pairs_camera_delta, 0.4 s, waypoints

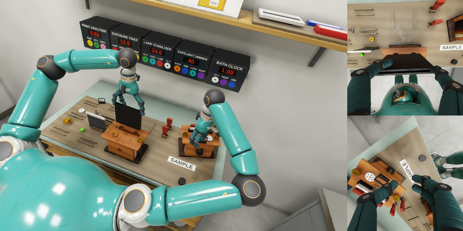R 112 111 784, -13 72 68, -72 40 -56, 29, tips 0 -24 145, 12 22 147, -12 22 146. L -199 -39 809, -14 72 68, 91 37 -21, 105, tips 0 68 146, 12 -34 146, -12 -73 145. Base. Camera 823, 13 -72 -68

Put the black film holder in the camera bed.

R: position x=-1 y=-1 z=+0 rotation rx=+0.0 ry=+0.3 rz=-0.2 grip=+1 thumb thumb_x=+0 thumb_y=+0 thumb_z=+0 index index_x=+0 index_y=-1 index_z=+0 middle middle_x=+0 middle_y=-1 middle_z=+0 | L: position x=-1 y=+11 z=+9 rotation rx=-0.1 ry=+0.1 rz=-0.1 grip=-15 thumb thumb_x=+0 thumb_y=-17 thumb_z=+3 index index_x=+0 index_y=+0 index_z=+0 middle middle_x=+0 middle_y=+32 middle_z=+6
